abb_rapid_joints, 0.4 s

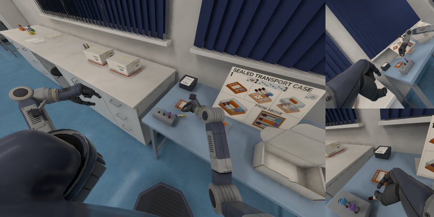R joints -16 28 -7 91 12 -68 47, 560 62 96, 7 65 -76, 99 -13 -2, 0, tips 16 36 123, 16 57 123, 7 44 66, -10 41 59, -21 41 53. L joints 87 51 -25 69 105 -110 -68, 363 491 206, 44 -45 -78, -54 56 -62, 23, tips 15 -20 124, 15 -73 125, 6 -43 74, -10 -41 66, -21 -39 60. Torso joints 587. Base. Head 20 48. Camera 106 29 596, 62 23 -75, 35 -94 0
T_ROB_R: MoveAbsJ [-16.4,28.3,-7.4,90.9,11.5,-67.6,47.4], vmax, fine, tool0;
T_ROB_R: g_MoveTo 0.0;
T_ROB_R: Set_thumb [15.8,36.5,122.6];
T_ROB_R: Set_index [16.3,56.9,123.4];
T_ROB_R: Set_middle [6.5,43.6,65.6];
T_ROB_R: Set_ring [-9.7,41.2,58.6];
T_ROB_R: Set_little [-21.5,40.7,53.1];
T_ROB_L: MoveAbsJ [86.8,50.5,-25.3,69.5,104.8,-110.5,-68.0], vmax, fine, tool0;
T_ROB_L: g_MoveTo 23.0;
T_ROB_L: Set_thumb [15.1,-20.4,124.4];
T_ROB_L: Set_index [15.1,-73.3,125.4];
T_ROB_L: Set_middle [6.2,-43.4,74.0];
T_ROB_L: Set_ring [-9.7,-40.6,66.4];
T_ROB_L: Set_little [-21.2,-39.1,59.8];
Set_torso [586.9];
Set_base [0.0,0.0,0.0];
Set_head [20.2,48.5];

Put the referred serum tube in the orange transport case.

T_ROB_R: MoveAbsJ [-17.8,39.2,-7.8,74.8,5.9,-68.9,50.7], vmax, fine, tool0;
T_ROB_R: Set_thumb [14.8,37.4,124.2];
T_ROB_R: Set_index [15.7,57.4,125.5];
T_ROB_R: Set_middle [6.5,43.8,74.4];
T_ROB_R: Set_ring [-9.7,40.3,66.5];
T_ROB_R: Set_little [-21.5,38.8,60.0];
T_ROB_L: MoveAbsJ [87.0,50.5,-25.2,69.8,104.9,-110.5,-67.8], vmax, fine, tool0;
T_ROB_L: g_MoveTo 23.2;
T_ROB_L: Set_thumb [15.2,-20.1,124.4];
T_ROB_L: Set_index [14.6,-73.3,125.3];
T_ROB_L: Set_middle [6.2,-44.1,74.1];
T_ROB_L: Set_ring [-9.7,-40.6,66.5];
T_ROB_L: Set_little [-20.6,-39.1,59.4];
Set_base [-0.1,0.0,0.0];
